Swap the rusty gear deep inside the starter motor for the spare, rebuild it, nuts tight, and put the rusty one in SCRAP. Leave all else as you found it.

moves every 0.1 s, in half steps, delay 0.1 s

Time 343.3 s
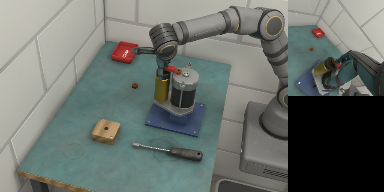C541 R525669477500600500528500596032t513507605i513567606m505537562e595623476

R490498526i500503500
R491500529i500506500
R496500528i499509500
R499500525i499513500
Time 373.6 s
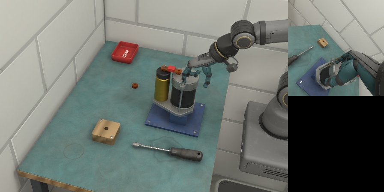C541 R551673468500600500404500528034t513507605i512571605m505537562e654617455

R486500491i501499500
R478500490i500503501
R474500490
R473500492i500507500
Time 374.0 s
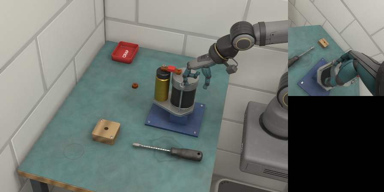C541 R550673466500600500404500528030t513508605i513564605m505537562e653616454

R472500496i500510500
R478500502i500513500
R486500510i499515500
R500500513i499510499
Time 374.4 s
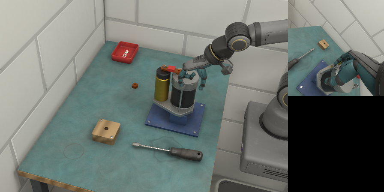C541 R546673465501600500404501528033t513508605i513571606m505537562e650615455

R510500512i499500500
R518500513i500496500
R523500513
R525500512i500495500
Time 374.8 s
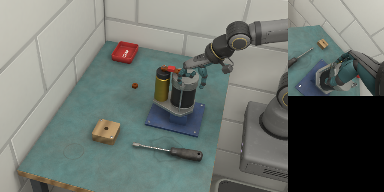C541 R548673467500600500404500528036t513507605i513576605m505537562e650615455

R525500507i500493501
R519500501i501490501
R510500495i501489501
R497500490i501492500
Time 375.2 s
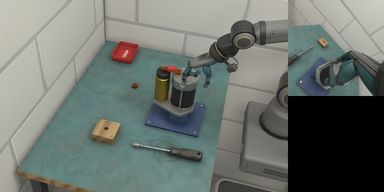C541 R551673468500600500404500528034t513507605i512571606m505537562e654617455

R487500489i500499500
R478500490i500503500
R474500490
R471500491i500506500
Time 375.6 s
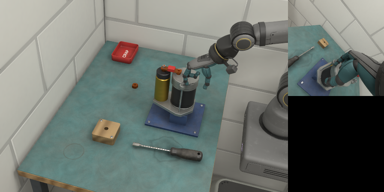C541 R550673466500600500404500528030t513508605i513564605m505537562e653616454

R472500496i500509500
R478500502i500513500
R486500508i500516500
R500500513i499512499
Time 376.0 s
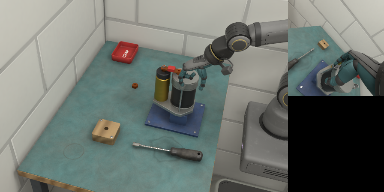C541 R546673465500600500404500528033t513508605i513569605m505537562e650615455

R512500513i500502500
R518500513i500497501
R523500513i500495501
R524500511i500495500
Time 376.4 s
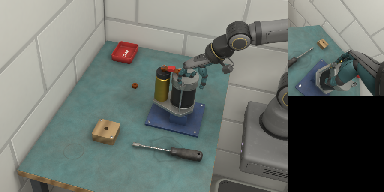C541 R548673467500600500404500528036t513507605i513576605m505537562e651615455

R525500507i499492500
R519500501i500490500
R510500495i501488500
R497500490i502491500
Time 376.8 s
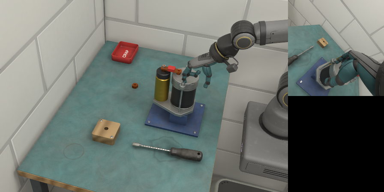C541 R551673468500600500404500528034t513507605i512571605m505537562e654617455

R486500491i501499500
R478500490i500503501
R474500490
R473500492i500507501
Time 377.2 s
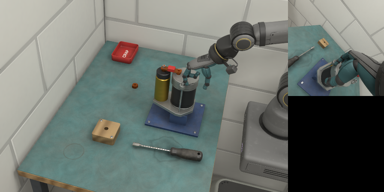C541 R550673466500600500404500528030t513508605i513564605m505537562e653616455

R472500496i500510500
R478500502i499513500
R486498510i499515500
R500500513i499510499
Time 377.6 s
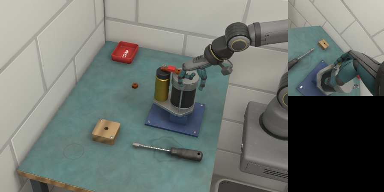C541 R546673465500600500404501528033t513508605i513571606m505537562e650615455

R510500512i500500499
Ri500496500
hold
Ri500496501
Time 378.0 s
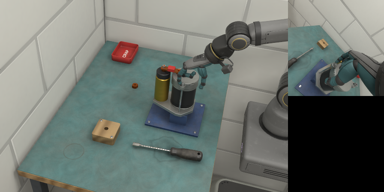C541 R547673467500600500404500528036t513507605i513575605m505537562e650615455

R501500503i500495501
Ri500494500
Ri500493500
Ri500493500
Ri500492500
R501500503
R494498504i500491500
R492490505
R493470508i500491500
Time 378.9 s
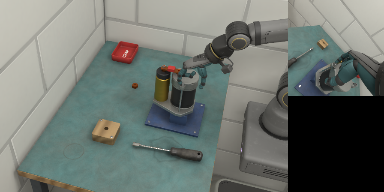C541 R547673467500600500404500528035t513507605i513573605m505537562e650615455

R499454515i499492499
R507450533
R513458556i500503500
R521474585i500506501
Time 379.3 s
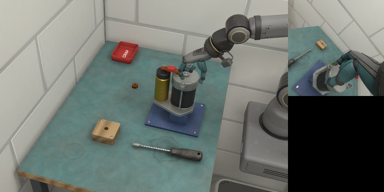C541 R547668469500600500404500528030t513507605i512564605m505537562e650615456

R526490606i500506501
R530506614
R527518604
R520528576
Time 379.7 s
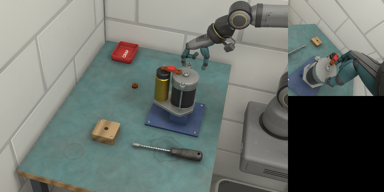C541 R550665483500600499404500528033t513508605i512570606m505537562e651615457

R513530550
R505524526
R502514511
hold
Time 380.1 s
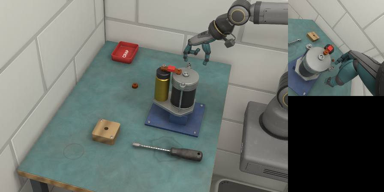C541 R553669493500600499404500528033t513508605i512570606m505537562e651615459

hold
hold
R499508502
R500516500
R504518500
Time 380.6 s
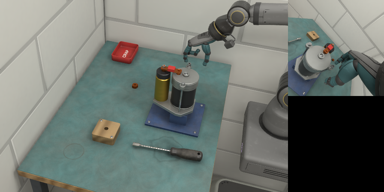C541 R553670493500600500404500528033t513508605i512570606m505537562e651615459

R510512497
R519506501
R526504504
R529502507
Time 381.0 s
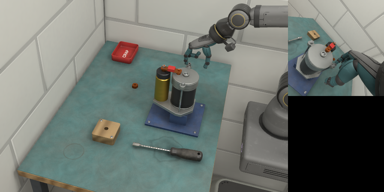C541 R554672493500600500404500528034t513508605i512573606m505537562e652615459

R528502506
R519500501500500500500i502492500
R510500495i502491500
R497500490i502493500
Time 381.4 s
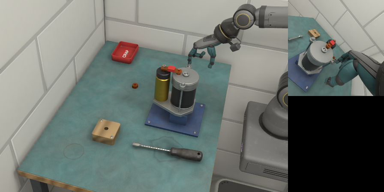C541 R559672493500600500404500528035t513508605i512573605m505537562e656617458

R487500489i501499500
R478500490i500502500
R474500490
R471500491i499507500
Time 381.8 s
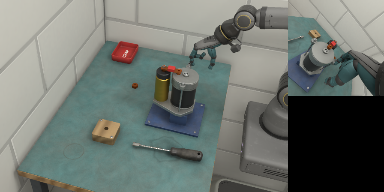C541 R558672492500600500404500528031t513508605i513565605m505537562e655617457

R472500496i499510501
R476500502i499513501
R486500510i499515500
R500500513i499510499
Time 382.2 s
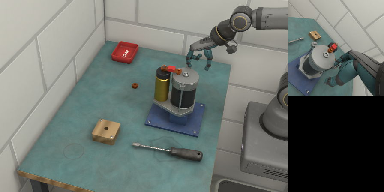C541 R554672490500600500404500528032t513508605i513568606m505537562e652615458

R510500512i500500499
R518500513i500496500
R523500513
R525500512i500495501
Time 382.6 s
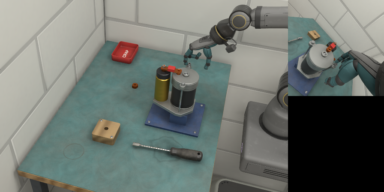C541 R555672492500600500404500528036t513507605i513575605m505537562e653615458

R525500507i500492501
R519500501i501490501
R510500495i501489500
R497500490i502492500
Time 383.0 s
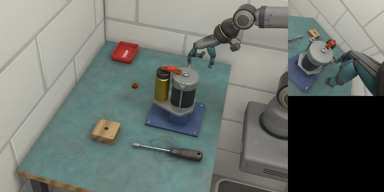C541 R558672493500600500404500528035t513507605i512573605m505537562e656617458

R486500491i501499500
R478500490i500503500
R474500490
R471500491i500507500
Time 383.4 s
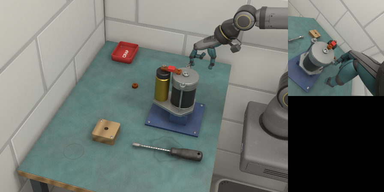C541 R558672492500600500404500528030t513508605i513565605m505537562e655616457

R472502496i500509500
R476502502i500513501
R485500507i499517501
R500500513i499512500
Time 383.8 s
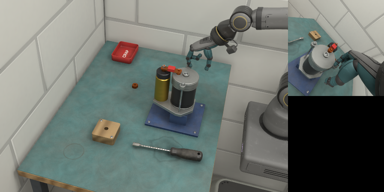C541 R554672490500600500404500528031t513508605i514566605m505537562e652615458

R512500513i499501500
R518500513i500496500
R523500513i500494500
R524500509
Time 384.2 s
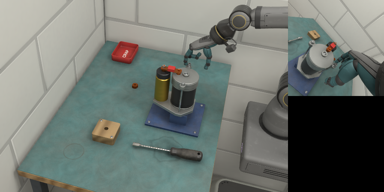C541 R555672492500600500404500528036t513507605i513575606m505537562e653615458

R525500507i500493500
R519500501i501491500
R510500495i501489500
R497500490i502491500
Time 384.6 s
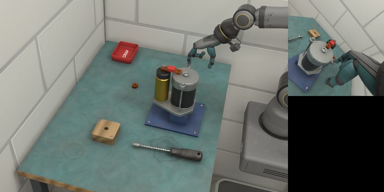C541 R558672494500600500404500528036t513507605i512574605m505537562e656617458

R487500489i501498500
R478500490i500502500
R474500490i500504500
R471502491i500507501
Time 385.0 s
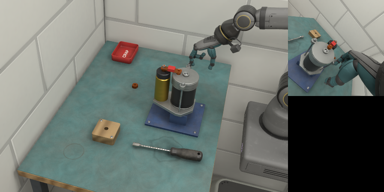C541 R558672492500600500404500528030t513508605i513565605m505537562e655616457

R472502496i500510501
R478500502i499513501
R486500510i498515500
R501500513
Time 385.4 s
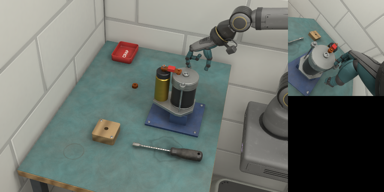C541 R554673490500600500404500528033t513508605i514569606m505537562e652615458

R510500512i500499500
R518500513i501496500
R524500511i501495500
R526500510i500495500
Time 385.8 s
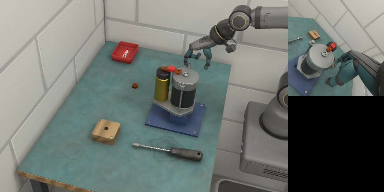C541 R555673492500600500404500528036t513507605i513575606m505537562e653615458

R525500507i500493500
R519500501i500490500
R510500495i501488500
R497500490i502491500
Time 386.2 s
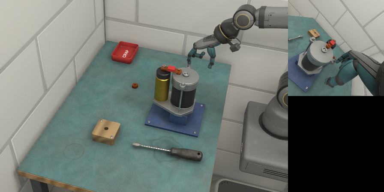C541 R558673494500600500404500528036t513507605i512574605m505537562e656617458

R486500491i501499500
R478500490i500503501
R474500490
R471502491i500507501
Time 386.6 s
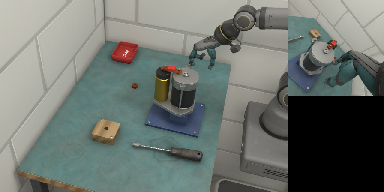C541 R558673492500600500404500528030t513508605i513565605m505537562e655616457

R472502496i500510500
R478502502i500514500
R486502508i499517500
R500502513i499511499
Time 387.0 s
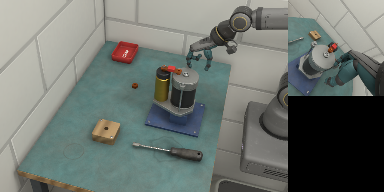C541 R554673490500600500404500528031t513508605i514567606m505537562e652615458

R508500512i499501500
R509500510i500496500
Ri500494500
R503500503
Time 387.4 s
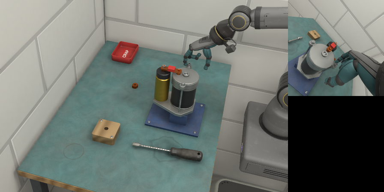C541 R555673492500600500404500528036t513507605i513575605m505537562e652615459

Ri500495500
hold
Ri500494500
R503500503i500493500
R511498506
R518498509i500492500
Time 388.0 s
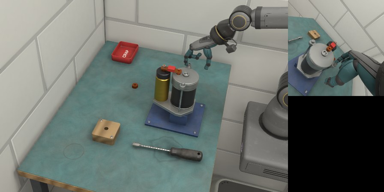C541 R555673492500600500404500528035t513507605i513574605m505537562e653615458

R524498509i499491500
R526498505
R520498499i500487501
R510500495
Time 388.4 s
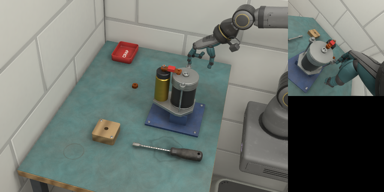C541 R558673493500600500404500528033t513507605i511570605m505537562e655616458

R497500492i501500500
R486500491i501505500
R478500490
R474500490i500504500
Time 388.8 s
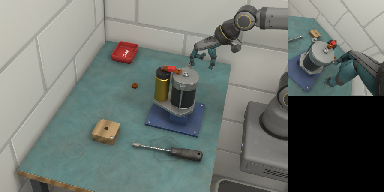C541 R558673492500600500404500528031t513508605i513566605m505537562e656617457

R471500491i500506500
R472502496i500509500
R476502502i500513500
R485500507i500516500
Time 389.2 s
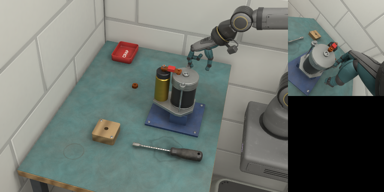C541 R555673490500600500404500528028t513508605i514560605m505537562e653616458

R498500512i499514500
R512500513i499502500
R518500513i500497500
R523500513i500494500
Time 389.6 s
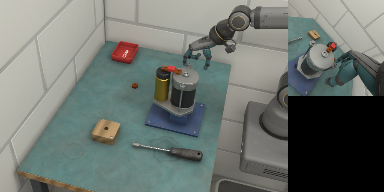C541 R555673492500600500404500528036t513508605i513576605m505537562e652615459

R524500511i500495500
R525500507i500492501
R519500501i501491501
R510500495i501489501
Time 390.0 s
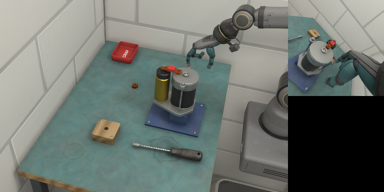C541 R558673494500600500404500528037t513507605i512576605m505537562e655616458

R497500490i501491500
R487500489i501497500
R478500490i500502500
R474500490i500504500
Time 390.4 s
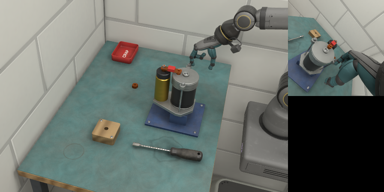C541 R558673492500600500404500528031t513508605i513565605m505537562e656617457

R473500492i500507500
R472502496i500510500
R478500502i500514500
R485500507i499516500
